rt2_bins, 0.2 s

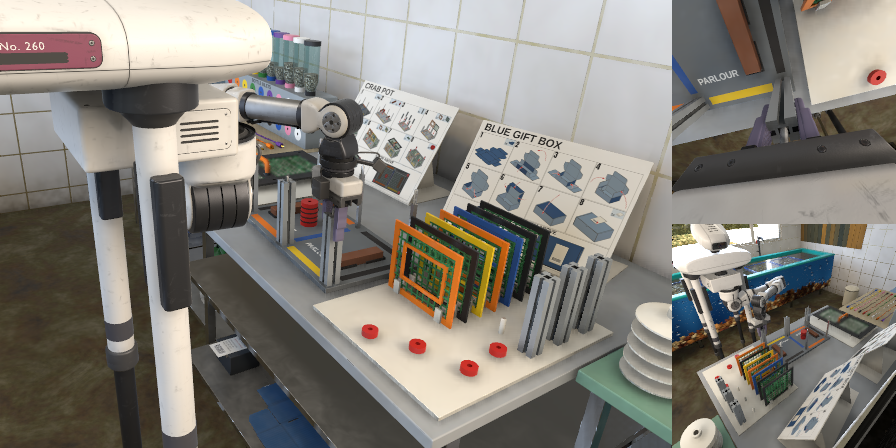R 506 47 929, 0 0 -100, -4 -100 0, 30. Base. Camera -85 -803 1405, 53 75 -41, 83 -55 6

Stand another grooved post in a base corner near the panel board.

0 128 129 127 128 128 126 154 128 128 128
